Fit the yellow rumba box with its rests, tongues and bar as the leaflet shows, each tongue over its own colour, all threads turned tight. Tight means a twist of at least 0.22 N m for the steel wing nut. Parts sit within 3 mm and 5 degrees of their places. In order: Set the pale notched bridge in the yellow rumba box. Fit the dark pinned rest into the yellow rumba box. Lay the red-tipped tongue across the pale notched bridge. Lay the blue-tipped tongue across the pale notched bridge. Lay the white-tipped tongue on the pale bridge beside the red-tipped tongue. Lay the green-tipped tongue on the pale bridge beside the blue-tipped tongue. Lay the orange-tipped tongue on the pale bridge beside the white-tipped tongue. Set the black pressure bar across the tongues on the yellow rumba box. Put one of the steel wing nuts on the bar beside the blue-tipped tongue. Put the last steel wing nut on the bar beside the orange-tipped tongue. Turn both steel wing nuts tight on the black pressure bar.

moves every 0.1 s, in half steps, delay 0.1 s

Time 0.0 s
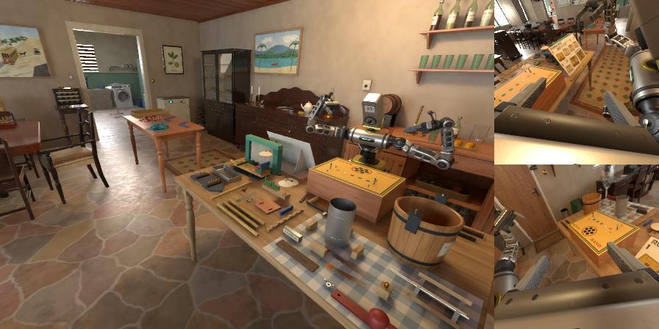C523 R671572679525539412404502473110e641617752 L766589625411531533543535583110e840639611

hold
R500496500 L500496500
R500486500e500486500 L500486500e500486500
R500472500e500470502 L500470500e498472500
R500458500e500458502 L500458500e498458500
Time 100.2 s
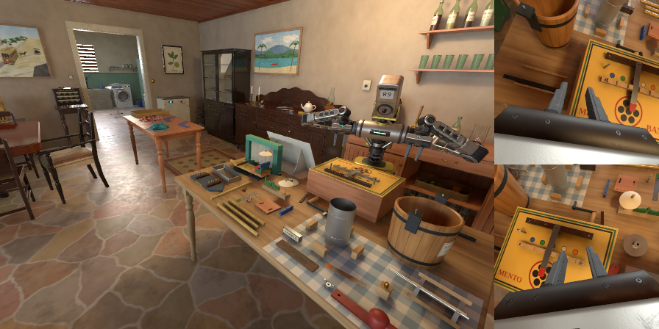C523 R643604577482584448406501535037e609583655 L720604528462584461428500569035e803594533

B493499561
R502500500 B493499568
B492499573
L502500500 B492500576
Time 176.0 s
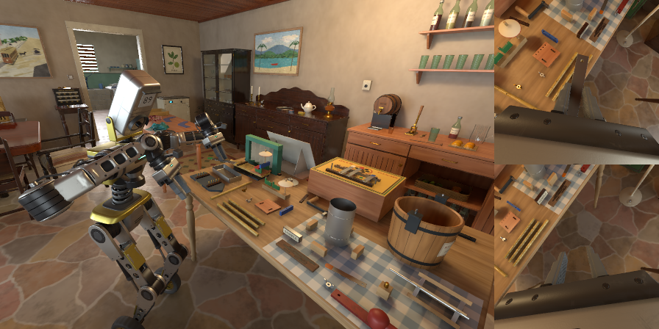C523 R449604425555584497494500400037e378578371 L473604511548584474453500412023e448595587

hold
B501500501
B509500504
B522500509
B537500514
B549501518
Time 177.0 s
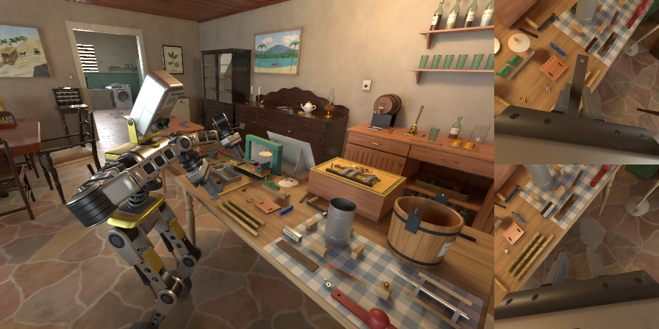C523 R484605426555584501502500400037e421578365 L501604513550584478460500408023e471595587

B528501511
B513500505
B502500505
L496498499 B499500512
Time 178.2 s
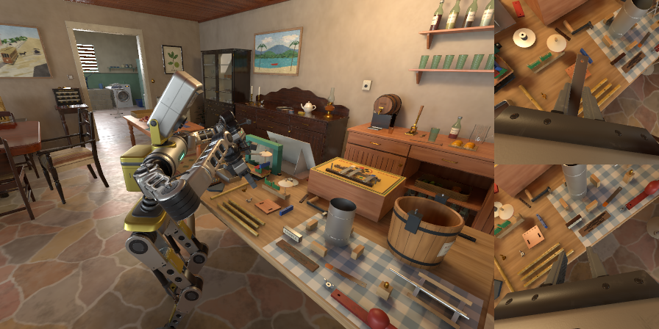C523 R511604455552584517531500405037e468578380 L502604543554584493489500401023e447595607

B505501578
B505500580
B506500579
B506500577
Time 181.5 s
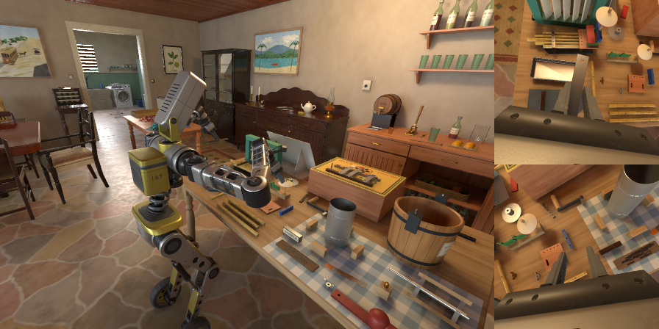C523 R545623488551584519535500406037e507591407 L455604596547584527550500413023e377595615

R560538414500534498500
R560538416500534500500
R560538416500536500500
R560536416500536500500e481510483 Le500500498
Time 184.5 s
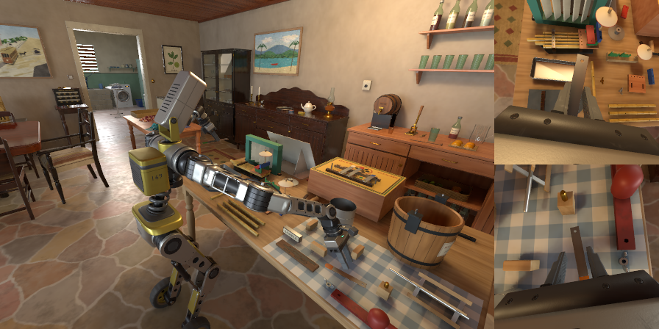C523 R600673411542584465436500423037e512599414 L455604596547584527550500413023e376594615

R502548498
R500534500
R500522500
hold
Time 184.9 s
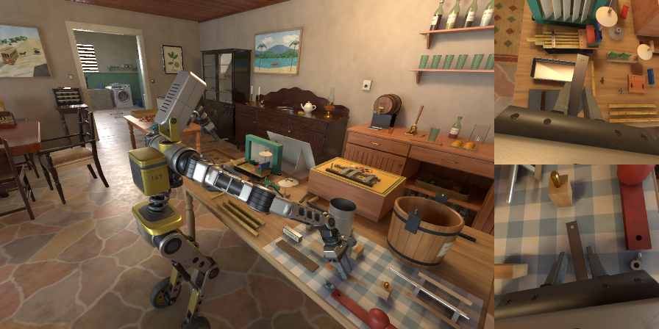C523 R601681411542584465436500423037e514602417 L455604596547584527550500413023e376594615

hold
R500502500500500500463
hold
hold
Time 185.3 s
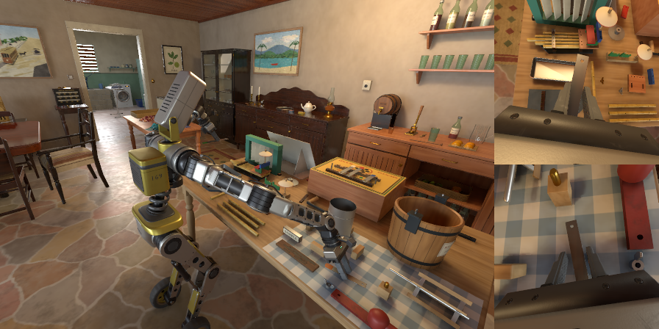C523 R600681410542583465436500423023e514602417 L455604596547584527550500413023e376594615

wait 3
R500488502
R500470502
R500438500500498500500
R495416507500496500500
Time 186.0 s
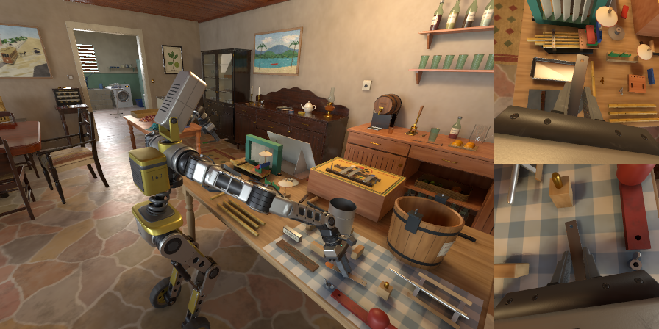C523 R601676411542584465436500423023e513599414 L455604596547584527550500413023e376594615

R480410526500490502500
R468418546500482502500
R455436565500474500500
R445452577500468500500
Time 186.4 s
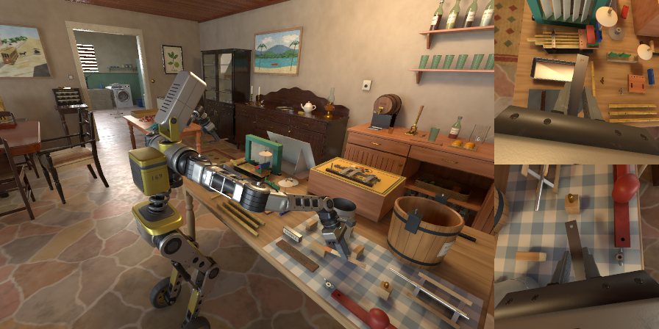C523 R596658418545584470444500417023e505594405 L455604596547584527550500413023e376594615

R442460584500466500500
R442460584500466500500
R440462584500466500500
R440462584500466502500e485500486
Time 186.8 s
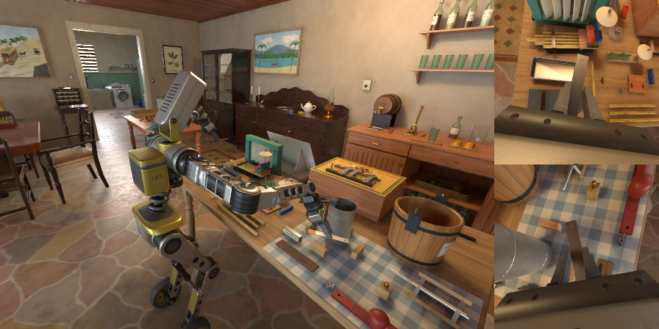C523 R583648436552583482467500406023e499591400 L455604596547584527550500413023e376594615

R440462586500466502500e492504491
R440462586500466502500e495504495
R440462584500466500500
R440462584500468500500
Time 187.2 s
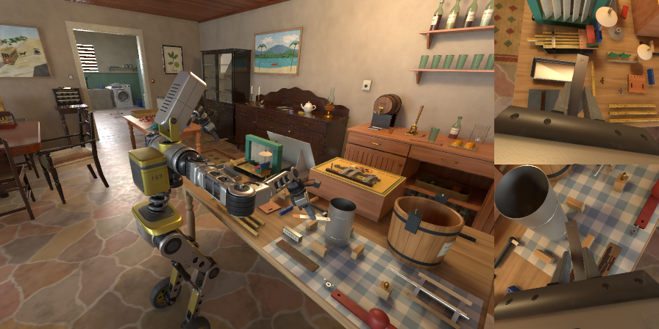C523 R570640454555584495492500400023e497592398 L455604596547584527550500413023e376594615

R440460584500466502500
R438460584500466502500
R438462584500466500500
R440462584500466500500
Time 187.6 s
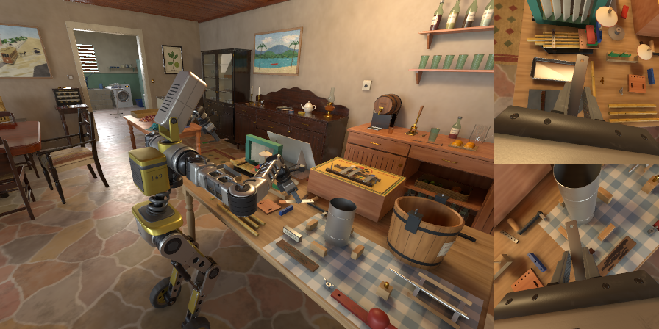C523 R556631472554584509517499401023e501592401 L455604596547584527550500413023e376594615

R440462584500466502500
R438460584500468502500
R438460582500468500500
R438460582502466500500
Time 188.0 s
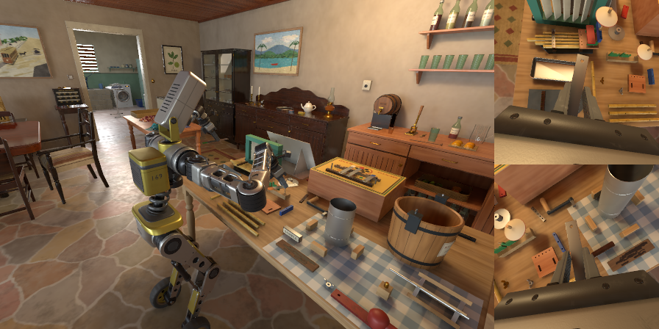C523 R543622491550584522541499409023e509592410 L455604596547584527550500413023e376594615

R438460582502466502500e541486558
R438460582500466500500e540476566
R438462582500466500500e540478574
R437460580500468500500e537478579
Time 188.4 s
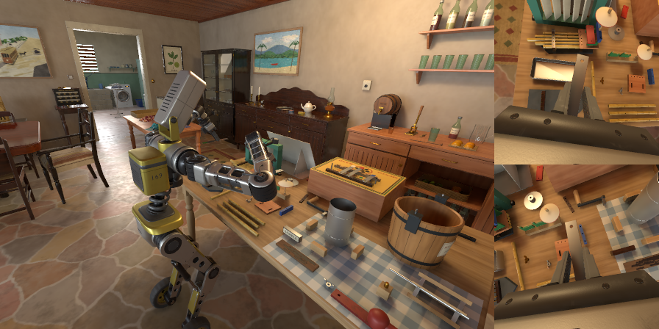C523 R529614509543584534563499422023e519588424 L455604596547584527550500413023e376594615

R439462578500468502500
R444466571500472500500
R459474552500478500500
R475484533502486500500
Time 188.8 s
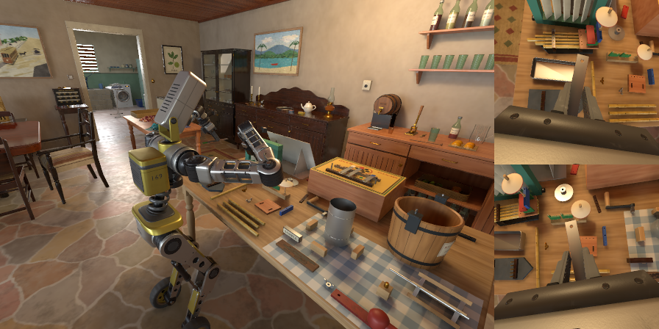C523 R517606525534584542578499438023e524583440 L455604596547584527550500413023e376594615

R489492516
hold
hold
hold
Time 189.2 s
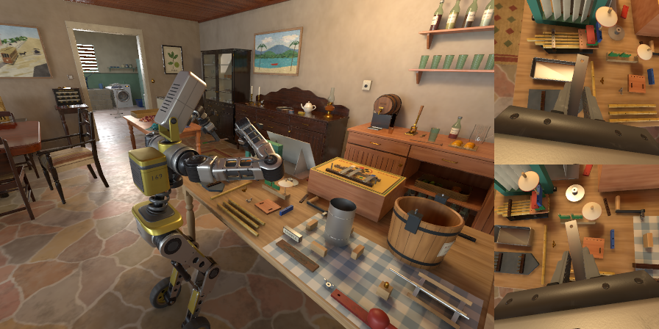C523 R514605528532584544581500441023e525583442 L455604596547584527550500413023e376594615

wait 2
B498500504
B495500511
B491500519
B488500527
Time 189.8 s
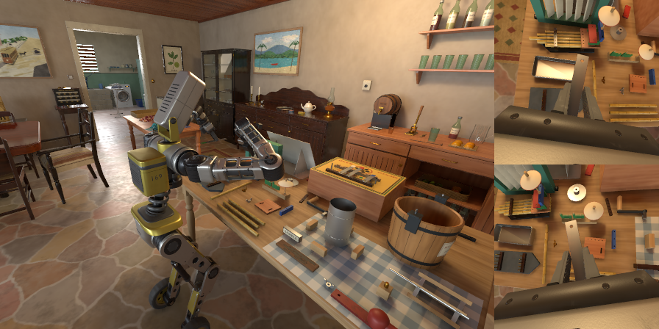C523 R512605530531584545583500444023e524583444 L450604596546584528553500415023e371594612

R498500500500498500500 B484499535
L498500500 B481499542
R498498500 B478499549
B476499555
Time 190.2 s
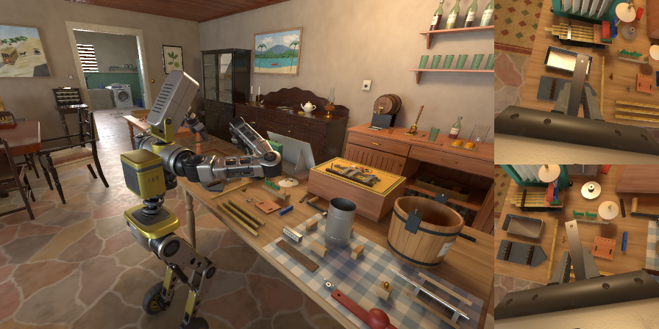C523 R500605537525584549589500455023e524583453 L431604595542584534563500422023e351594601

L498500500 B473499561
B471498566
L498498498 B468498571
B467498575
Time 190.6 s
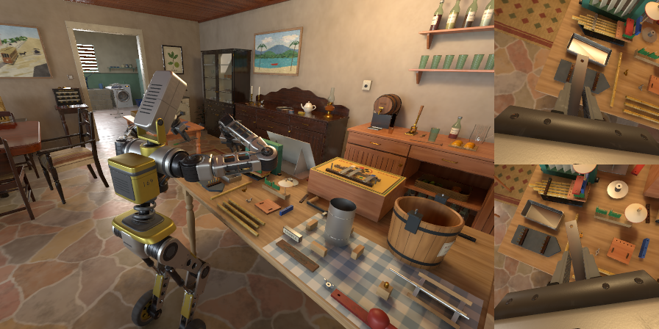C523 R481605546515584553596500474023e520583468 L401604588535584541577500436023e321594579

B465497578
B464497580
R500500500 B464497581
B464497582
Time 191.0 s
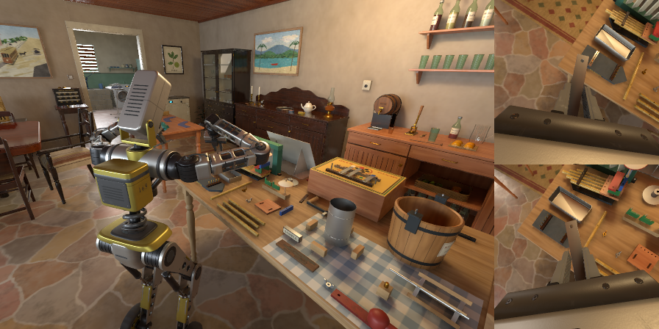C523 R455605550502584555600500498023e512583485 L368604573524584549590500456023e292594544

B463497583
B463498582
B464498581
B466497578
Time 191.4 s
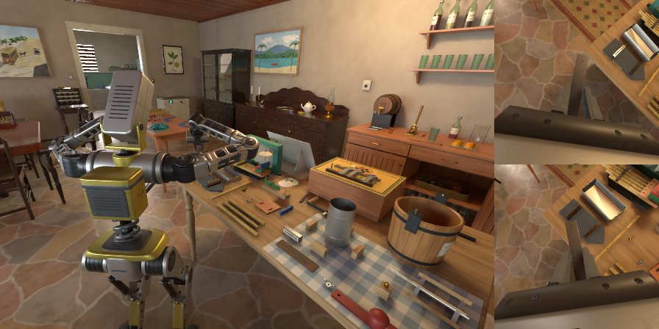C523 R428605548488584553597500523023e500583499 L338604548511584553598499480023e272594502

B467497575
B468498571
B470498567
B473498562
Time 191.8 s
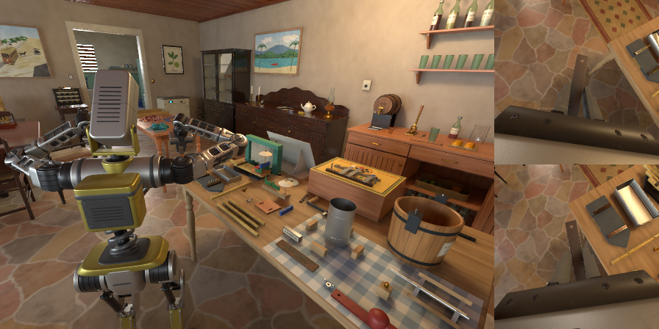C523 R406605541477584549590499543023e487583509 L318604522499584554600499502023e264594462

R502500500 B475499556
B478499550
R502498500 L500500500 B481499543
R502500502 B484500536
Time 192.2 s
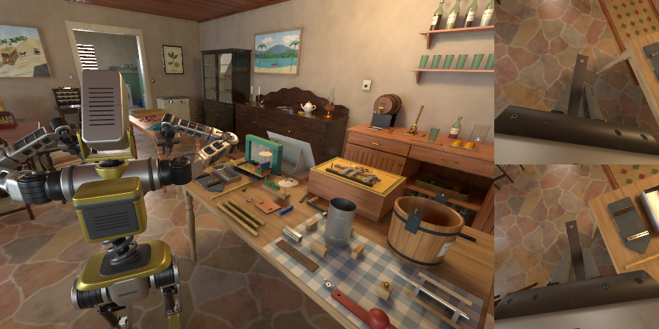C523 R391604533469584545582499557023e476583514 L307604500491584554598499517023e263594433

B487500529
L500500502 B491500521
B494500513
R502500502
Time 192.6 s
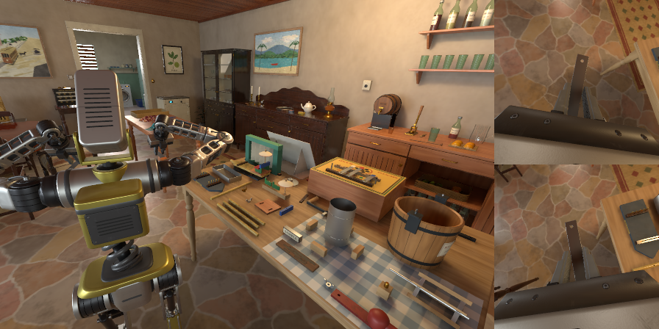C523 R385605529466584543578500562023e471583516 L304604491487584553597500524023e264594421

B504500502
B514500504
B523500508
B532500511
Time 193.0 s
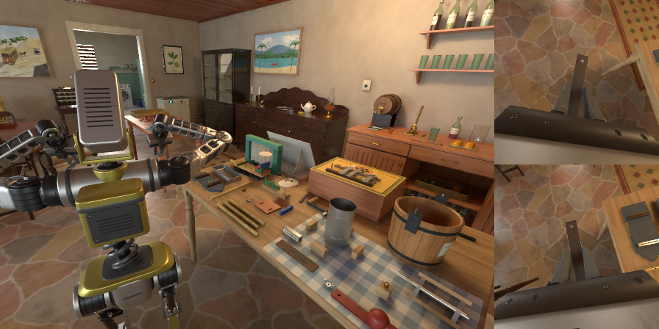C523 R382604534465584543577500563023e468583521 L301604494486584553597500526023e262594424

B540500514
B547501517
B553501519
B559501520
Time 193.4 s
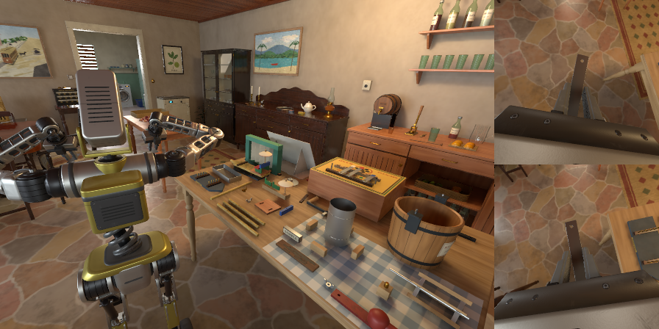C523 R367604551463584541574500567023e453583542 L288604507484584552595500530023e252594435

B564501522
B567502523
B568502524
B568502524
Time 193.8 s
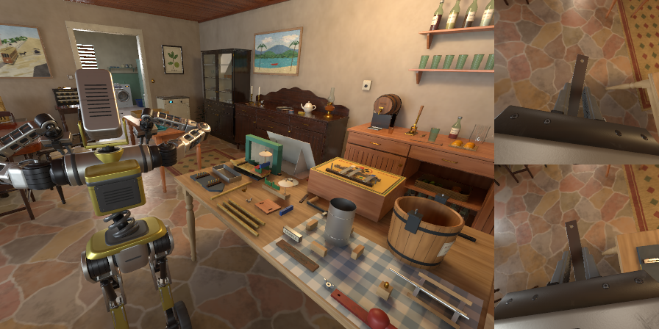C523 R344605574461584538569500572023e431583572 L268604525480584551593500537023e237594450

B568501524
B566501523
B563501522
B558501520
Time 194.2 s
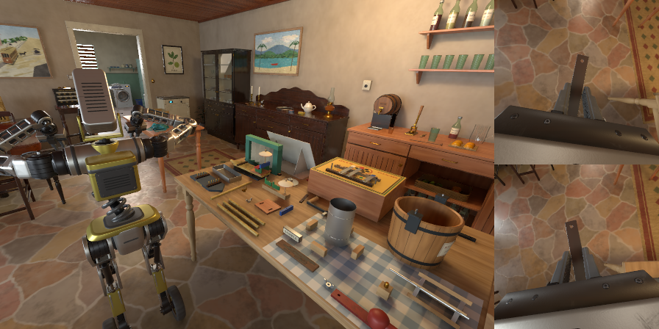C523 R319605596458584535564500577023e406583600 L246604542477584549590500543023e222594465

B553501518
B546501516
B538501514
B530500511
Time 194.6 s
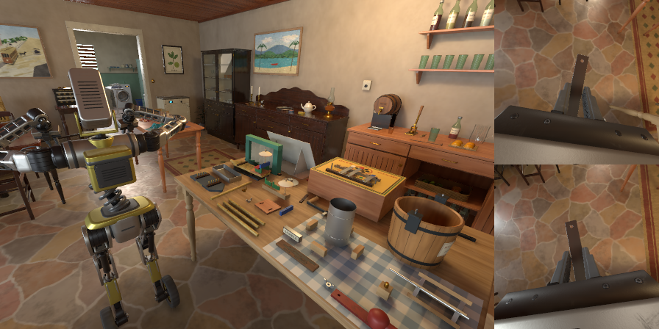C523 R300605611457584533560500580023e387583618 L230604553475584548588500548023e210594475

B521500507
B512500504
hold
B502500499
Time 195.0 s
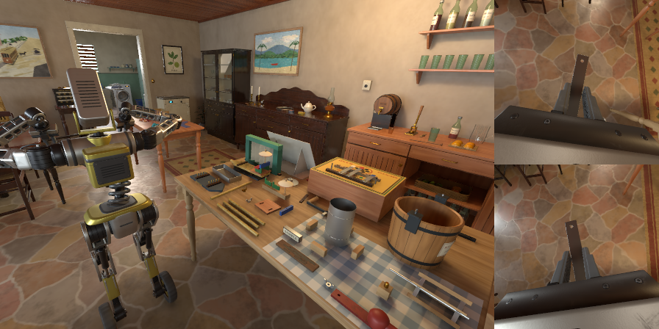C523 R294605615456584532559500581023e381583624 L226604556474584547587500549023e206594477

R502500500 B505500496
B510500493
B514500491
B517500489
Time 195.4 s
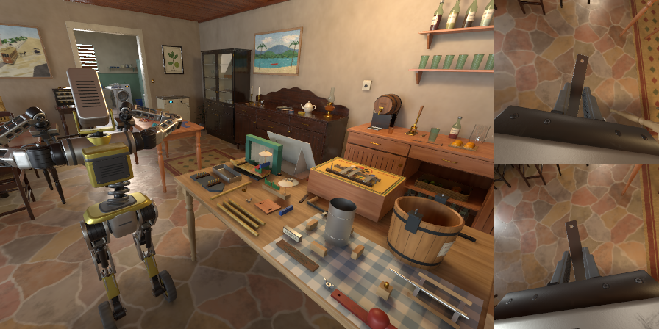C523 R294605618457584533560500580023e381583625 L224604560475584548588500547023e203594482

B520500487
L500500502 B524500485
B527499483
B530499481
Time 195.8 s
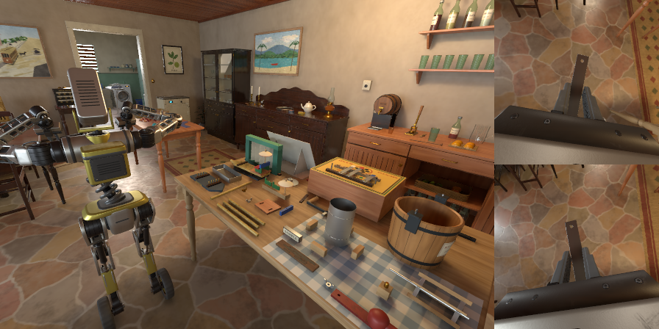C523 R293605627458584535564500577023e380583631 L220604573477584549590500543023e196594496

B533499478
B536499476
B539499474
B542499472
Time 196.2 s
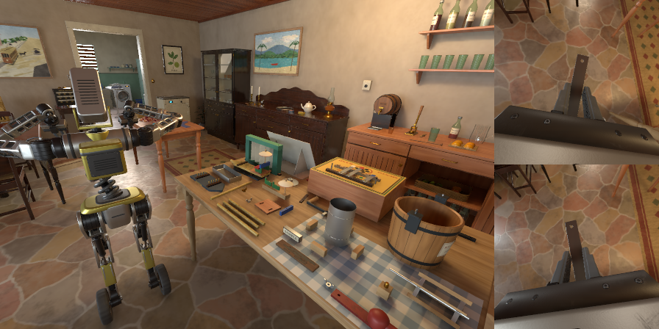C523 R292605641461584538569500572023e379583639 L216604593480584551593500537023e186594518

R502500500 B545499470
B548499469
B551499467
B553498465
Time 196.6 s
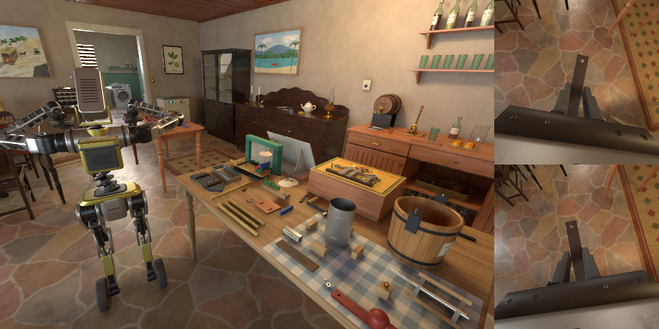C523 R292605658464584541575500566023e378583647 L212604615484584552596500529023e177594539

B555498463
R500500502500502500500 L502500502 B558498462
B560498461
B562498459
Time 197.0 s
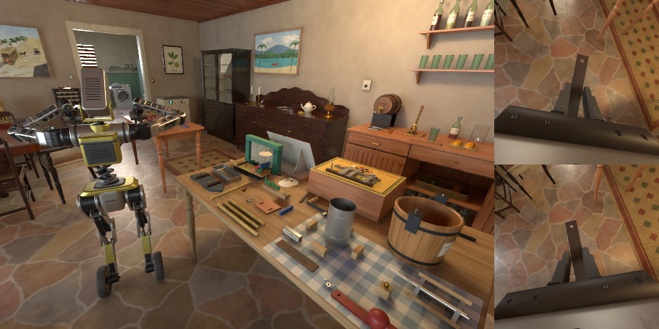C523 R294605684470584546583499555023e379583663 L210604652491584554599500517023e165594585

B564497458
B566497457
B568497455
B569497454
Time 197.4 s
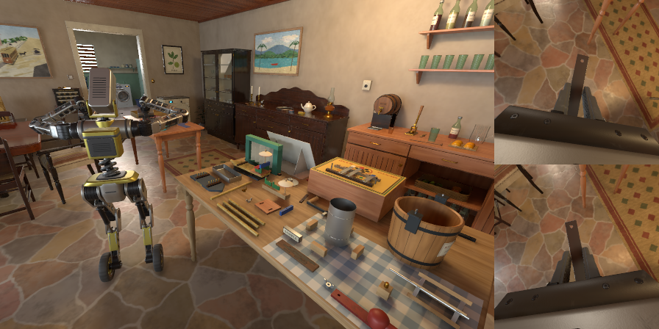C523 R301605710476584549590500544023e381583678 L213604689498584554600500503023e159594629

B570497453
R502500500 B571497453
B573497452
B574497452
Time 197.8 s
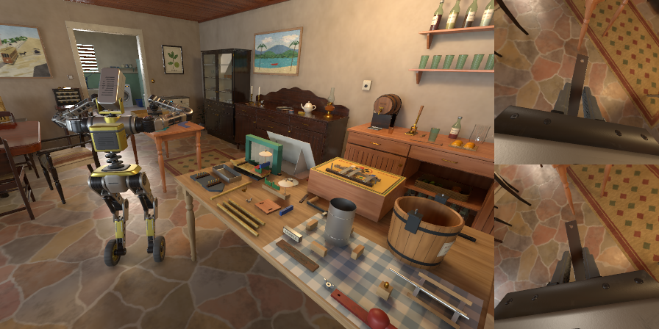C523 R311605737484584552595500530023e387583694 L221604729506584554599500489023e159594677

B575497451
B575497450
B576496450
B576496450
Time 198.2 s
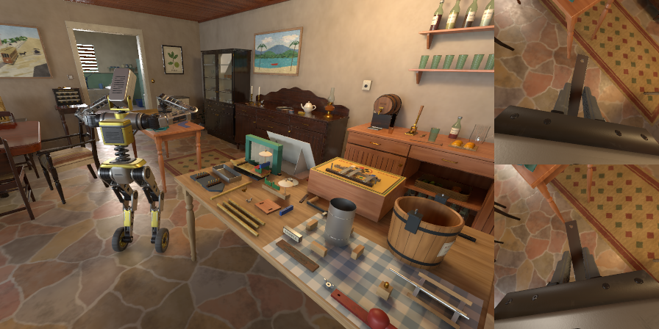C523 R326605763492584554599500516023e394583709 L236604769514584552597500474023e167594727

B576496450
B576497450
B576497450
B575497450
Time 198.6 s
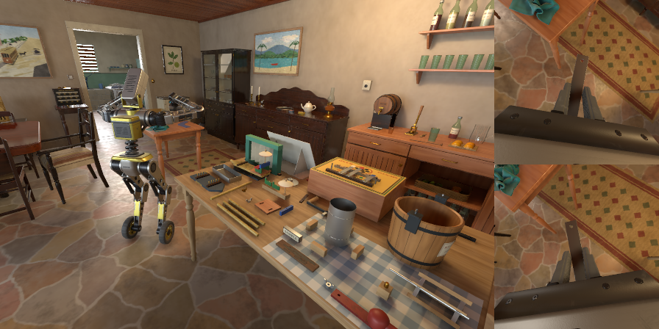C523 R345605787500584555600500500023e405583724 L257604807522584549592500460023e183594776

B575496450
B575496451
B574497452
B572497452
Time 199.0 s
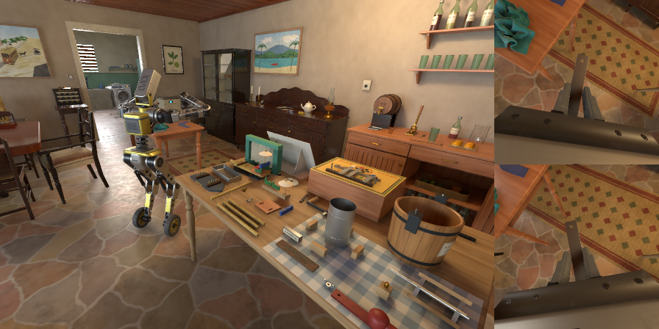C523 R368605808508584554599500485023e417583736 L284604841529584546584500446023e205594821

B571497452
B570497454
B569497455
B567497456
